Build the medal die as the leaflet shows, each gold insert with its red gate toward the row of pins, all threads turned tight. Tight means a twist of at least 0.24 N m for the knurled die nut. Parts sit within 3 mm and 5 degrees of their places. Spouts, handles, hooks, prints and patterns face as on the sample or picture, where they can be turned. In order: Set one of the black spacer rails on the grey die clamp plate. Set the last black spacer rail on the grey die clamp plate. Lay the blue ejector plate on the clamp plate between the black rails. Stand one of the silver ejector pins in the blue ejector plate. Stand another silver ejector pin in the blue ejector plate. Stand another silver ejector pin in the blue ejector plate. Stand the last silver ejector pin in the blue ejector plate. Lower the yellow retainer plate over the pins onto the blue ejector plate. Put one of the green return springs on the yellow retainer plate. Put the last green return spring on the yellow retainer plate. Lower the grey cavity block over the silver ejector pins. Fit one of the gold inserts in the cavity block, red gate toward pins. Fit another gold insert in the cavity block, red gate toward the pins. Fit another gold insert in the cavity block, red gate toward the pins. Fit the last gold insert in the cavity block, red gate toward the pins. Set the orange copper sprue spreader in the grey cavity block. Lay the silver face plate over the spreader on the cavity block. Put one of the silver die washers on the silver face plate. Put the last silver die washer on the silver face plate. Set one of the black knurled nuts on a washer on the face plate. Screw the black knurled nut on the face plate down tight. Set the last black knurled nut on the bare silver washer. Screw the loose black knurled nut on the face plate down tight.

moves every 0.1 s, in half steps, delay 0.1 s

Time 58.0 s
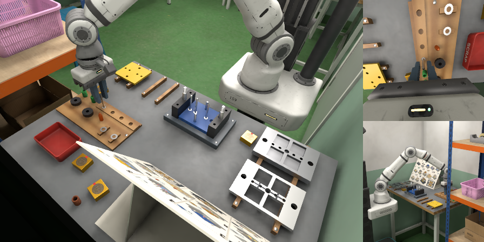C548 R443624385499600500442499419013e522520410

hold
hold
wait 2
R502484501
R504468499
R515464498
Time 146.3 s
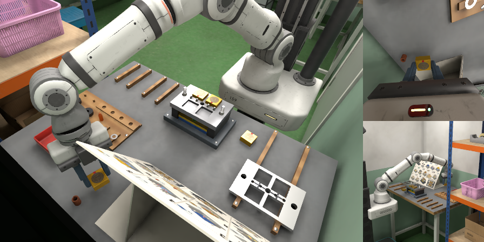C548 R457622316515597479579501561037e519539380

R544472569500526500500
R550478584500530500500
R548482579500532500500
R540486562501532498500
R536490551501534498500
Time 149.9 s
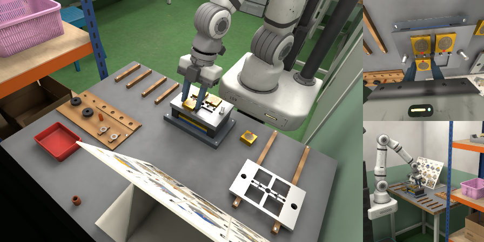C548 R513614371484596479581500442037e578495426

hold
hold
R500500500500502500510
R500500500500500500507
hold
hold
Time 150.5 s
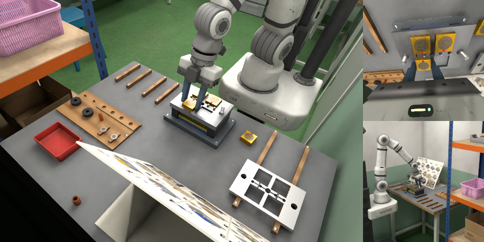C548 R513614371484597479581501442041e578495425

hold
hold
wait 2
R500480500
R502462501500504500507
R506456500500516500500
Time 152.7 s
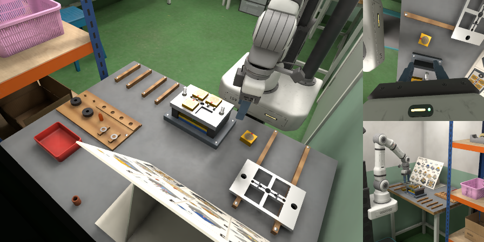C548 R549610361497600500467499406051e584494427

R525544490499546498500
R518548494498544499500
R509544496500530500500
R504536499500514500500
R501520498
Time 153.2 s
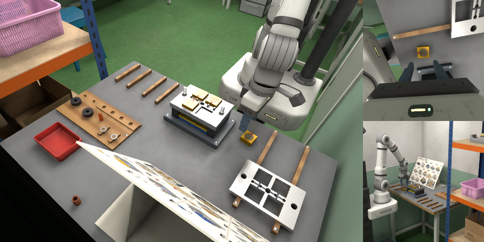C548 R556622359499600500434499425051e581495418

hold
hold
R500518500
R500538500
R500542500
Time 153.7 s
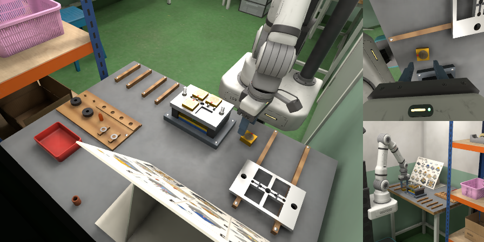C548 R556626359499600499432499426051e579496415

R500534500
R500518500
R500506500
hold
R499500502500500500460
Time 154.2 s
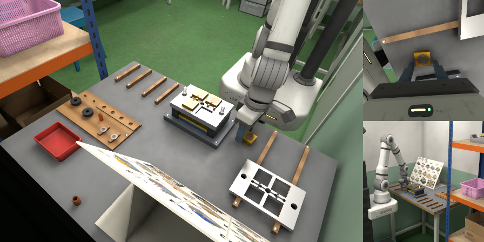C548 R556633359499600499432499426051e576497408

R500500500500500500460
R500498500500500500460
R500498500500500500460
R500500500500500500490
R500500500500500500490
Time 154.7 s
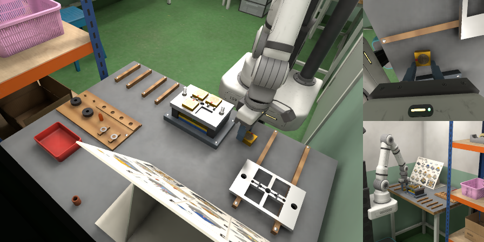C548 R556633359499600499432499426038e576497408

R500498500500500500490
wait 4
R500478500
R500454500
R500426500
R498406501
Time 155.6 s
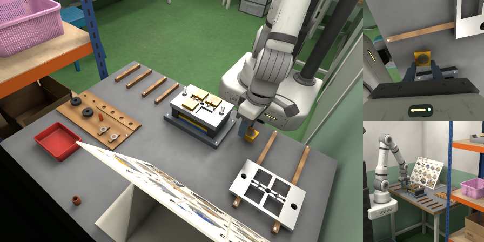C548 R556626359499600499432499426037e578496412

R484398504500498500500
R467404508500494500500
R439428513501492498500
R415452517500492500500
R400474519500494500500
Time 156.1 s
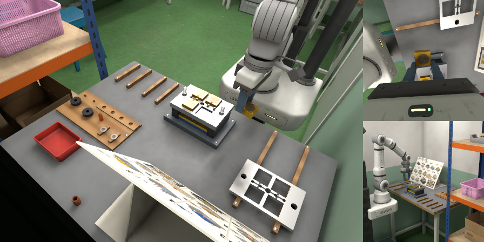C548 R546603361500600499436499423037e585494430

R399488521501494502500
R408500519501494502500
R425510518501494502500
R447524511500494500500
R465536505
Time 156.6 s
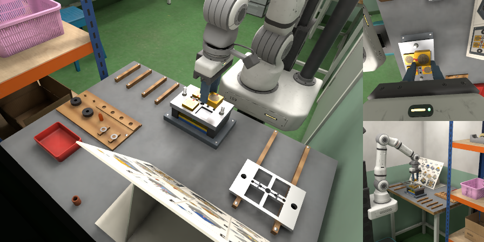C548 R523602366499600500440499420037e579495425

R482540504500498500500
R493534502
R498520499
R500510500
hold
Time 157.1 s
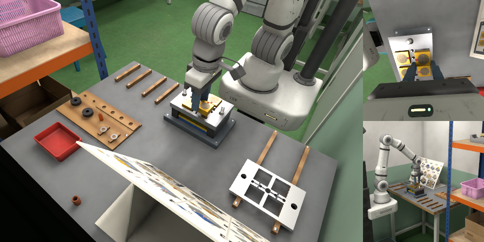C548 R519610367499600500441499419037e573496419

hold
hold
R500500500
R500506500
R500510500500498500500
R502510501
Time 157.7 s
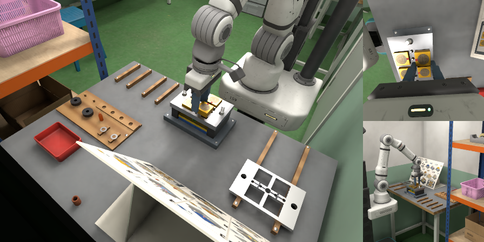C548 R519612367499600500441499419037e573496419

R502508501
R500510500
R500508500
hold
hold
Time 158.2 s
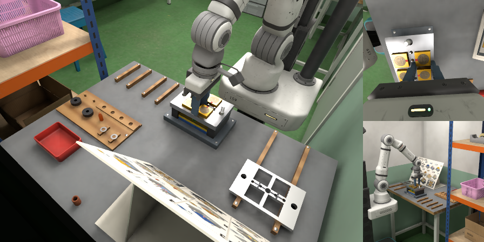C548 R519614367499600500442499418037e571496417

R500500500500500500510
R500500500500500500507
hold
hold
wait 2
R498482501
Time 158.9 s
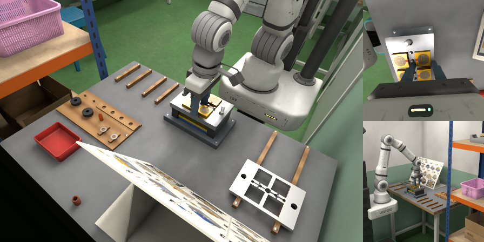C548 R519614367499600500442499418044e571496417

R494464500500500500481
R475468502
R450484503
R420498504
R402506503
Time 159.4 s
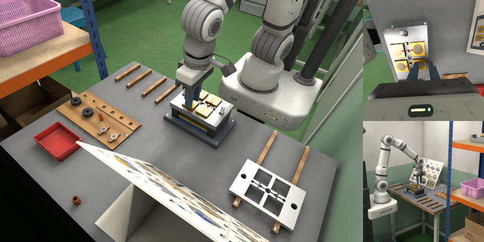C548 R511609368499600500442499418025e571496418

R391510505
R391510505
R391510505
R391510505
R391510507
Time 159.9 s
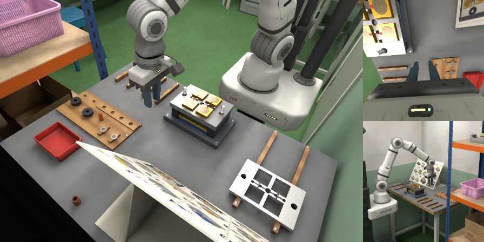C548 R482611369500600500442500419025e552502410

R391510507
R391510505
R394510503
R406514504
R425522503
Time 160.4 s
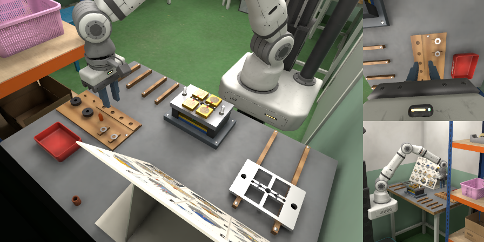C548 R453614371500600500442500418025e532514406

R454532502
R477536500
R494522500
hold
R502500501500502500500
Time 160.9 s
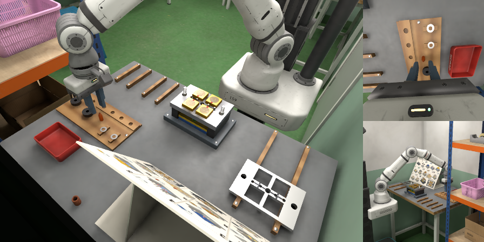C548 R444621371499600500442500418025e522522404

R500500500
hold
R500500500
R502512501
R500524500
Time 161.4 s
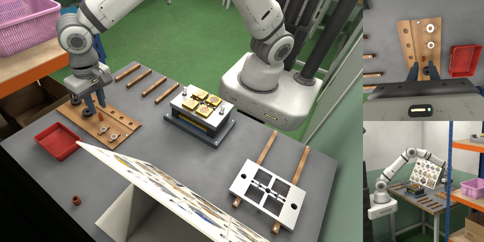C548 R444621371499600500441500419025e522522404

R500528500
R500526500
R502524501
R500522500
R500514500
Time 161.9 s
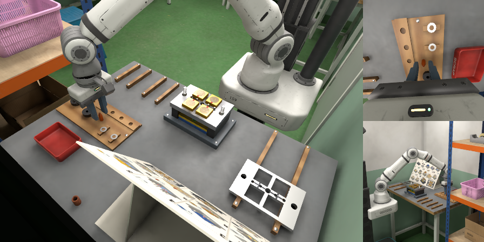C548 R444629371499600500441500419025e520524403

hold
hold
R500498500500500500474
hold
hold
hold
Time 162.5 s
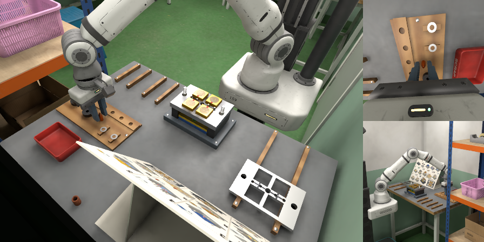C548 R444630371499600500441500419015e519525403

hold
hold
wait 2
R502484501
R504468501
R510462501
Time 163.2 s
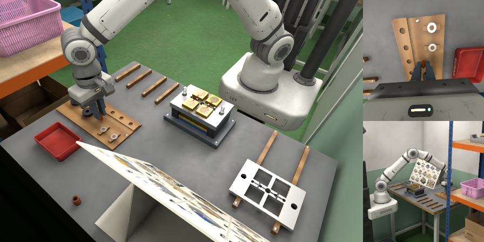C548 R444628371499600500441500419011e520525403

R518464501
R531468502
R547472504
R567476503
R586476502
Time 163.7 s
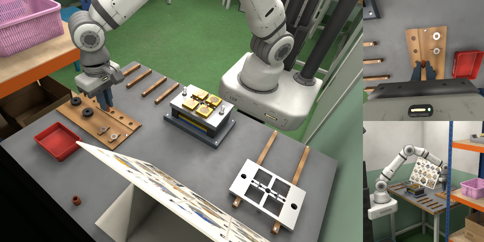C548 R453619372499600500441500419011e527518405

R598474503
R602474504
R602474504
R600474504
R600474505
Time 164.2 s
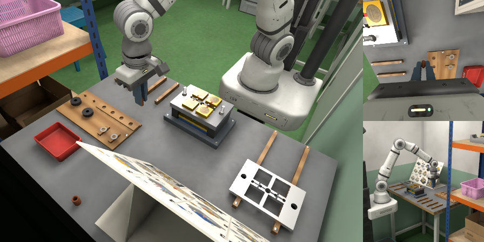C548 R479612372499600500441499419011e547505410

R602474504
R602474504
R600474504
R596476504
R590478503
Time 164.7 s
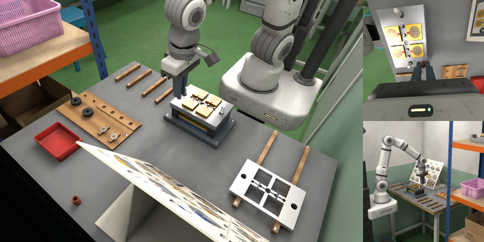C548 R507605373499600500441499419011e568496419

R574492503
R553508502
R529522499
R511526499
R502520501
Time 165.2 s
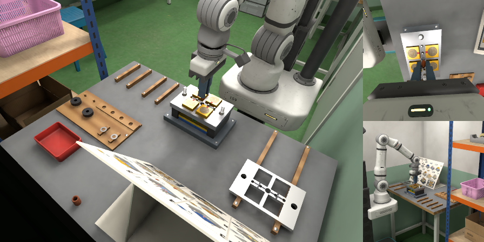C548 R522607374499600500441500419011e579494425

R500510500
hold
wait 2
R500502500
R500506500
R500510500
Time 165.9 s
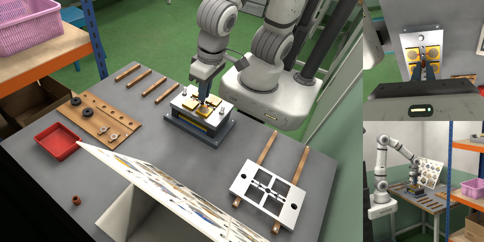C548 R522609374500600500441500419011e578495424

R500510500
R500510500
R500510500
R500506500
R500502500
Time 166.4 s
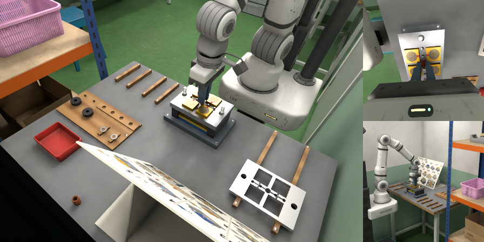C548 R522612374500600500441500419011e576495423

hold
hold
R500500500500500500510
R500500500500500500506
hold
hold
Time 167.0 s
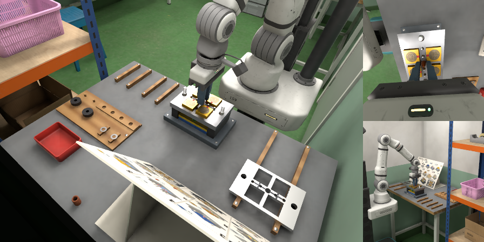C548 R522612374500600500441500419018e576495423

hold
hold
R500480500
R501462498
R507458489500504500500
R517468474500510500531
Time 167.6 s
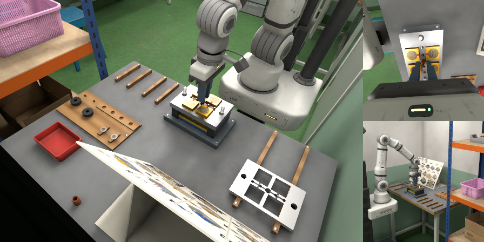C548 R522608373499600500441499419017e578495425

R532486448500518500500
R546502427500522500500
R552510412500526500500
R557512407498528499500
R560510406498528499500
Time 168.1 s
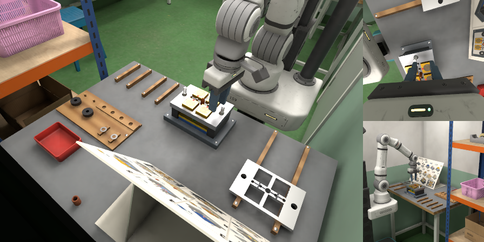C548 R532605358499600500429500430037e578495421

R560510406500528500500
R558512406500530500500
R558512406498530499500
R558512406498528499500
R557512407498528499500
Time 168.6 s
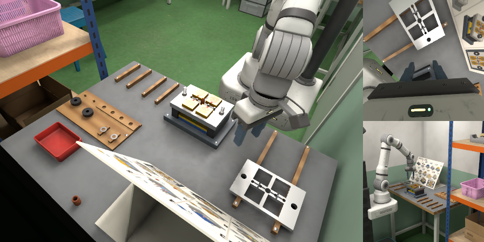C548 R548608332499600500412499452048e576498405

R551516416498526499500
R540522434499522498500
R525532459499514498500
R511536480498510499500
R504522493
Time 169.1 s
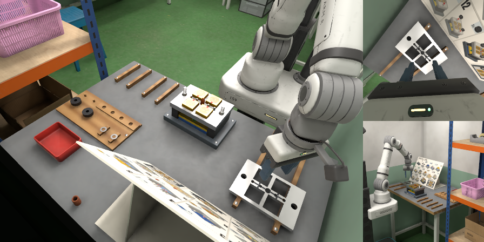C548 R560614313500600500404500471048e577504389

R500508500
hold
hold
R501518498
R503536497
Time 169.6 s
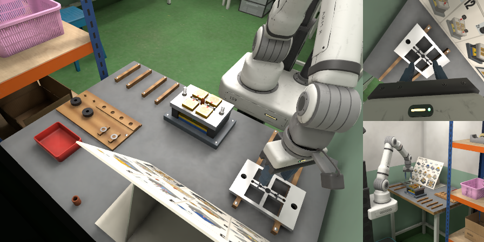C548 R560617312500600499404499474048e577505388

R503546495
R503546497
R502540499500502500500
R500530500
R500516500500500500500
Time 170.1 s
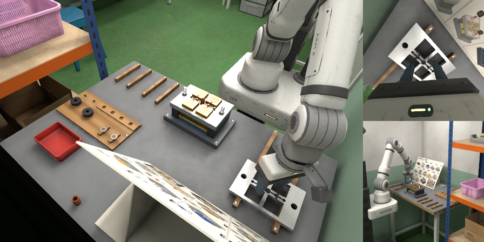C548 R561628311500600499403500474048e576508381

hold
hold
R500498500500500500460
R500500500500500500460
R500500500500500500460
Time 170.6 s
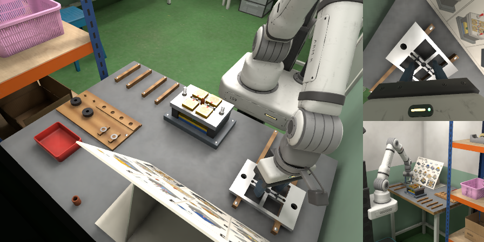C548 R561630311500600499403500474044e576509380

R500500500500500500460
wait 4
R500492500
R500482500
R500464500
R500450500
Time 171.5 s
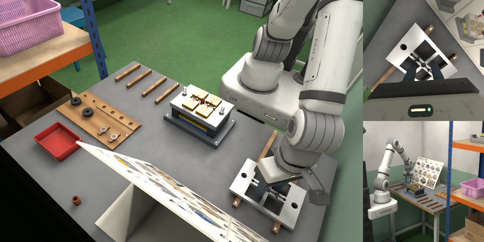C548 R561628311500600500403500474037e576509380

R499432502
R497422505
R490422516
R482430528
R474444543
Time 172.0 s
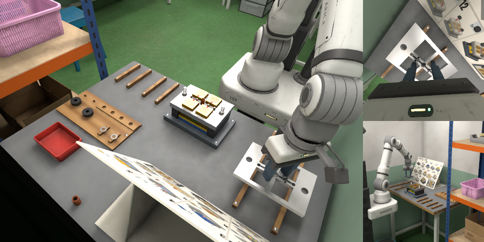C548 R559611313500600499403500474037e577504390

R467458555
R463474563
R460486566
R459492568
R459492568
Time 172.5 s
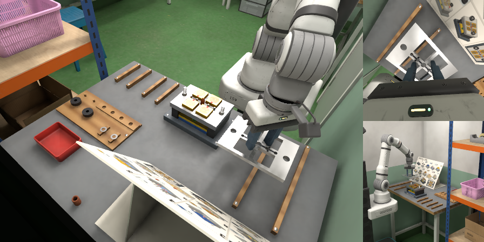C548 R550604329500600499403500474037e577498404

R460490566
R458490566
R458490566
R459492568
R460492566
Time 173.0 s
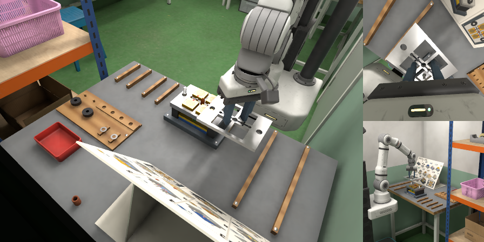C548 R538603347500600499403500474037e578496416

R460490566
R460490566
R460490566
R461492560
R466492551
